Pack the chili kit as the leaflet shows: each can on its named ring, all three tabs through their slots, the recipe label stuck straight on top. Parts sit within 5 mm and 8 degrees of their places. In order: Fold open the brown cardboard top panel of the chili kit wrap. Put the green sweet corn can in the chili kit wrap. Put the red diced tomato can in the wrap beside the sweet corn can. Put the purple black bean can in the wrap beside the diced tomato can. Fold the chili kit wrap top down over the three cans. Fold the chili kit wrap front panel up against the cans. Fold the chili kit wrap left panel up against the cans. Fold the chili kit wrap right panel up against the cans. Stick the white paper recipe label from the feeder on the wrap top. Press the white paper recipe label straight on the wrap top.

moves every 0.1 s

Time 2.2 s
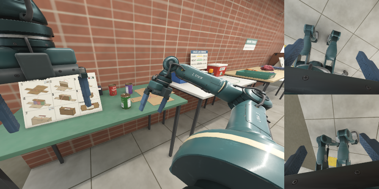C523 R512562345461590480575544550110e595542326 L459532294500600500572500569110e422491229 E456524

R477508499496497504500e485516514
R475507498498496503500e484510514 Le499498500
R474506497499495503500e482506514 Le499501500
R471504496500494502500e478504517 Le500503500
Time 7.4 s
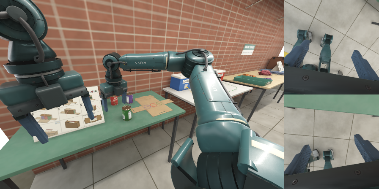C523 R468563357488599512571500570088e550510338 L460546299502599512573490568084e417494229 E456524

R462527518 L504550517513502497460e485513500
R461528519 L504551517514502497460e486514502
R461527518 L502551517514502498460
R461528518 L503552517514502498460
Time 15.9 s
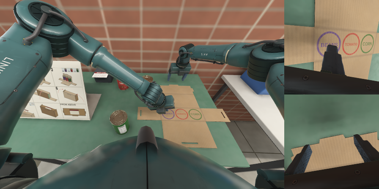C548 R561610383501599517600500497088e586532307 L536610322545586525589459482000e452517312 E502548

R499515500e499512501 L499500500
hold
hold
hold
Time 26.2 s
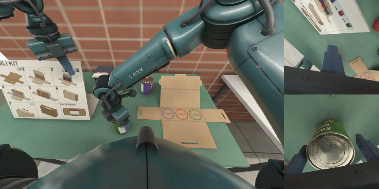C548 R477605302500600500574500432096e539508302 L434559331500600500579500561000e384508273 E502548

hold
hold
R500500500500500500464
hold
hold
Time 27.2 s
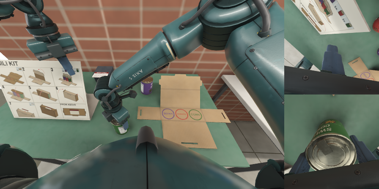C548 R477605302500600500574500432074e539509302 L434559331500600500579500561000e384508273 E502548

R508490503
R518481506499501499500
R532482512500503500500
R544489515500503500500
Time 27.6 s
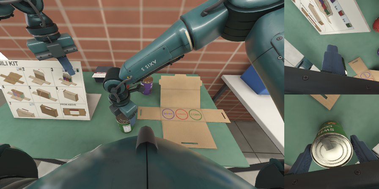C548 R487599306499600500572501431077e547505302 L434559331500600500579500561000e385508273 E502548

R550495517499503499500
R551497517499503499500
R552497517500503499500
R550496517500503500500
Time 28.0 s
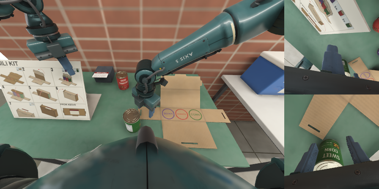C548 R509598313500600500569500428060e567502302 L434559331500600500579500561000e384508273 E502548

R533497511
R513499504500501499500
hold
R499500500500500500536
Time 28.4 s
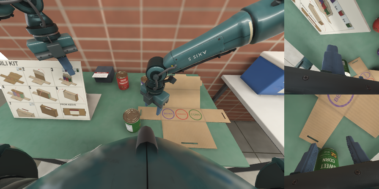C548 R515597315500600500568500427061e575502301 L434559331500600500579500561000e385508273 E502548

R492495496500499501500
R478487489500498500500
R465479483500497499500
R458475480500496499500
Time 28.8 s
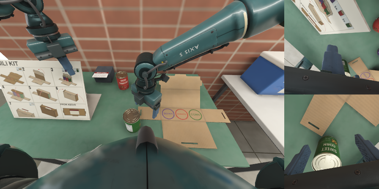C548 R504591310500600500571499429096e570500301 L434559331500600500579500561000e385508274 E502548

R461477481500496500500
R467481484500497500500e474490495
R479488489
R491495495500499501500
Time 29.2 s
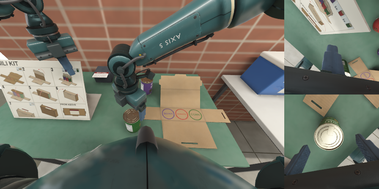C548 R492583304501600500573499432096e559496299 L434559331500600500579500561000e385508274 E502548

hold
hold
R500503501
R497514502
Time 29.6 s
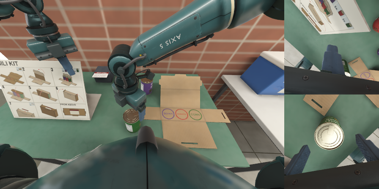C548 R492585304500600500574500432096e559496299 L434559331500600500579500561000e384508274 E502548

R495527502
R496536502
R498539501
R500534500
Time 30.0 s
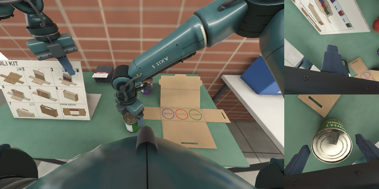C548 R490600305500600499574500432096e553503303 L434559331500600500579500561000e384508273 E502548

R500526500501500500500
R500514500e492504501
R500505499
R500500500
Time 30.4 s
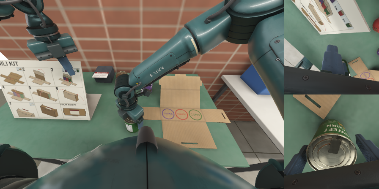C548 R490605304500600500573500432096e550506304 L434559331500600500579500561000e384508274 E502548

R500500500500500500464
hold
hold
hold
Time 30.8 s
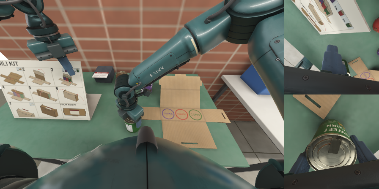C548 R490605304500600500573500432073e550506304 L434559331500600500579500561000e384508273 E502548

hold
hold
hold
hold
R506490503
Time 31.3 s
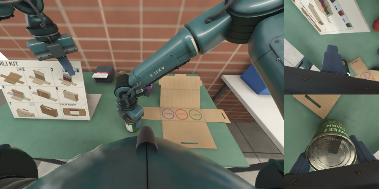C548 R491605304500600500573500432073e550506304 L434559331500600500579500561000e384508273 E502548

R515480507499501500500
R529481512499502500500
R542488516500503500500
R549492519500504500500
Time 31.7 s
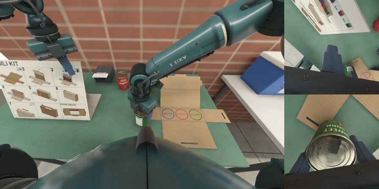C548 R505599310500600500571500430073e563503303 L434559331500600500579500561000e384508273 E502548

R549494519500504500500e544494491
R549494518500504499500e541496489
R548493518500504499500
R548493519500504500500e548510488
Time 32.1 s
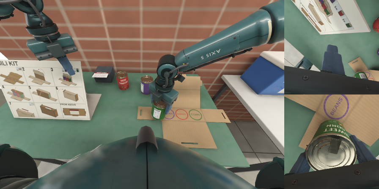C548 R526596318500600500567500426073e583501298 L434558331500600500579500561000e384508273 E502548

R546494518500503500500e549518488
R539496515500503500500e542519488
R529497511
R515497506500501499500
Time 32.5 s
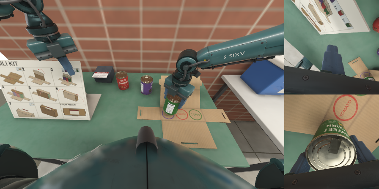C548 R541595324500600500564500423073e600508293 L434559331500600500579500561000e384508273 E502548

hold
hold
hold
B500499499
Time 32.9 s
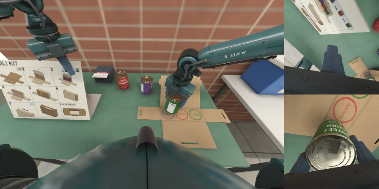C548 R541595324500600500564500423073e600508293 L434559331500600500579500561000e384508273 E502548

B498495489
B495489472
B491482454
B489478445
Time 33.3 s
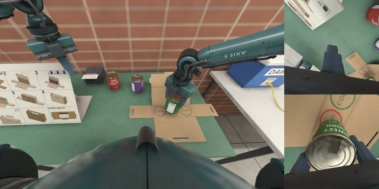C548 R542595324501600500564499423073e601508293 L434559331500600500579500561000e385508273 E502548

B490477445
B492481455
B495489472
hold
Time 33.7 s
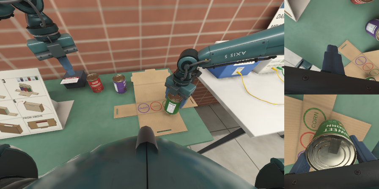C548 R541595324500600500564500423073e599508294 L433558331499600500579500561000e384508273 E502548

R498498500
hold
hold
hold
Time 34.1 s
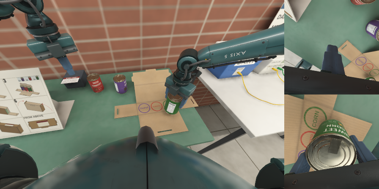C548 R541595324500600500564500423073e600508293 L434558331500600500579500561000e384508273 E502548

hold
hold
R501499516
R503499531500501500500
R503499535
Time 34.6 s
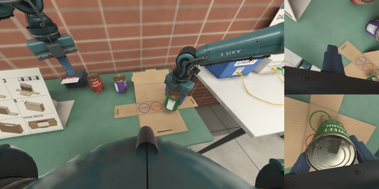C548 R542595331500600499564499423073e599510295 L434558331500600500579500561000e384508273 E502548

R502499529
R501498516501500500500
R500498505
hold
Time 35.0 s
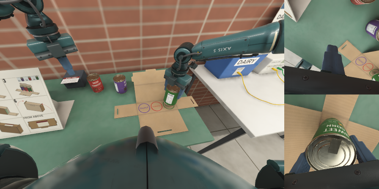C548 R543595339500600500563500423073e597512297 L434559331500600500579500561000e384508273 E502548

hold
hold
R499507500
R499515499500501500500
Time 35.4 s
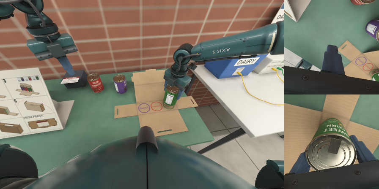C548 R542598339500600500563500422073e597512297 L434559331500600500579500561000e384508273 E502548

R499517499
R499514500
R499510500
R500508499500500500514
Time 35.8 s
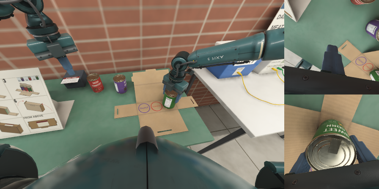C548 R542604339500600500563500422073e596516299 L434559331500600500579500561000e384508273 E502548

R500504500
hold
hold
hold
hold
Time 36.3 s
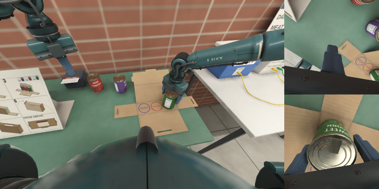C548 R542604339500600500563500422087e596516299 L434559331500600500579500561000e384508273 E502548

R500485500 L498509514500498500540
R500470500 L496518528500496500540
R501459500 L494524538500495500540
R505457496 L493526543500495500540
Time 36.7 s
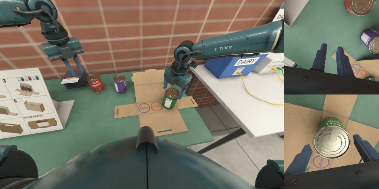C548 R543591338500600500563500422087e597512297 L432566343500600500575500566026e388509280 E502548

R517465486499498500500 L493527545500494500540e520506528
R529478476499496500500 L493528544501494500540e522508528
R536486470500495500500 L493528545501494501540
R536488470500496500500 L494526543501494501540
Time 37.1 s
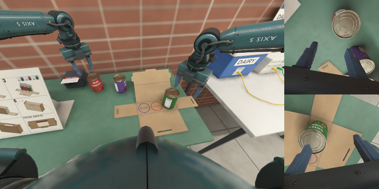C548 R555581328500600501567501426087e609507286 L429578362500600499569501572062e397513292 E502548

R537488470499496500500 L495522537501495500539
R537488469499495500500 L496517528501497500500
R536488469499495500500e534518460 L498509515
R535488471499495499500
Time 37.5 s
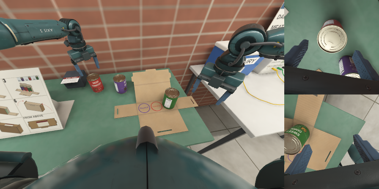C548 R570576315499600500572501431087e625512269 L428584372500600500566500575096e405519300 E502548

R530490475499496499500
R522493482
R512497491499499500500
hold
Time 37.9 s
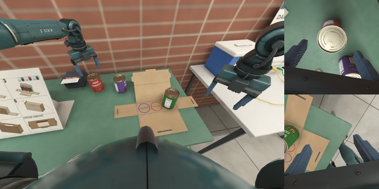C548 R578574309499600500574500433087e632518257 L428584372500600500566500575096e405519300 E502548

R500500500
R500500500500500499500
hold
L500502501
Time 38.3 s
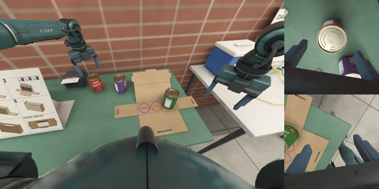C548 R578574309500600500574500433087e632518257 L428584372500600500566500575096e405519300 E502548

L500514501500499500500
L500527502
L499536501
L499537501
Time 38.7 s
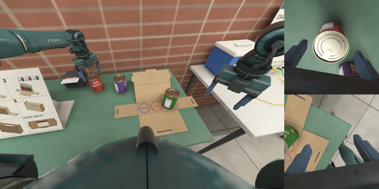C548 R578574309500600500574500433087e632518257 L428596372500600500566500575096e406524302 E502548

L500533500
L500526500
L500515500
hold
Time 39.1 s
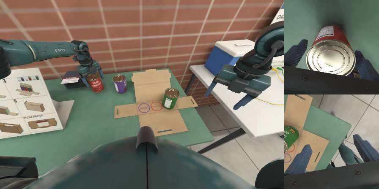C548 R578574309500600500574500433087e632518257 L428605372500600500566500575096e406529303 E502548

L500500500
L500500500500500500464
hold
hold
hold
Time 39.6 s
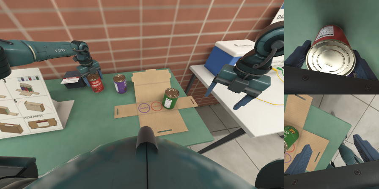C548 R578574309500600500574500433087e632518257 L428605373500600500566500576077e406529303 E502548

hold
hold
hold
hold
L502485498e500489499
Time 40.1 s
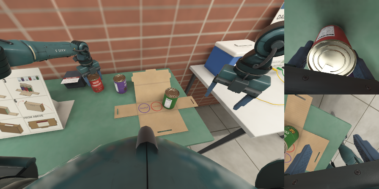C548 R578574309500600500574500433087e632518257 L428605372500600500566500575074e406529303 E502548

L505472494500499500500
L515471481500497500500
L524481466500496500500
L530486458500495500500e480489483
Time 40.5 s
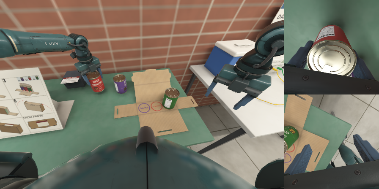C548 R578574309500600500574500433087e632518257 L435595362500600500562500578074e402521299 E502548

L531487458500495500500e483493485
L532487459500495500500e490488488
L533487460499495499500
L538488466499495499500
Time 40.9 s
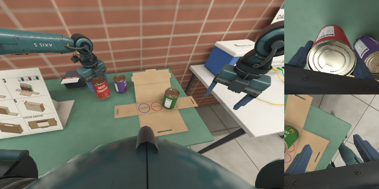C548 R578574309500600500574500433087e632518257 L447591346500600500557500582074e397516293 E502548

L544489475500494500500
L549490486500494500500
L552490495500495500500e534489519
L553491501500495500500e540490521
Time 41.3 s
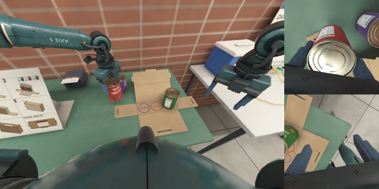C548 R578574309500600500574500433087e632518257 L470587339499600500549501587074e407512299 E502548

L552491504500495500500e542492519
L551493505500495500500e543496517
L552492506501495499500e544498515
L553492505501495499500e546499513
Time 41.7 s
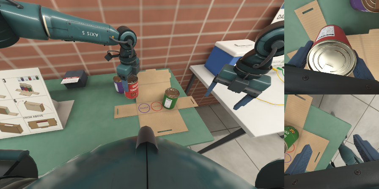C548 R578574309500600500574500433087e632518257 L492584342500600500542500591074e426510307 E502548

L553492505500495500500e547501510
L551492505500495500500e548502507
L550492506501496499500e547503504
L542493504501497500500
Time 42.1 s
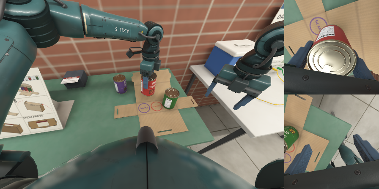C548 R578574309500600500574500433087e632518257 L514581343500600499536501593074e446511310 E502548

L532495503501497500500
L517496502
hold
hold
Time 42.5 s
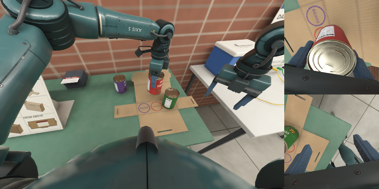C548 R578574309500600500574500433087e632518257 L520581344500600500534500594074e455512310 E502548

hold
hold
hold
L502512491
L504527482
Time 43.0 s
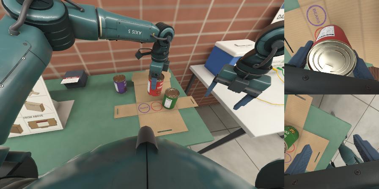C548 R578574309500600500574500433087e632518257 L521584342500600500534500594074e454513310 E502548

L506538476499501500500
L506538478
L507534485
L508526494
